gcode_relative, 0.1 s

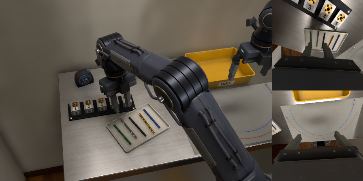R 445 18 1047, 0 0 -100, 0 -100 0, 110. L 479 437 945, -24 -9 -97, 38 -92 0, 36. Camera -109 548 1661, 66 -18 -73, -23 -97 3

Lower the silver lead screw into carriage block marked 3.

T2 G91 G1 X-0.3 Y-0.1 Z-0.1 A-0.3 B0.1 C0.0 S36.0
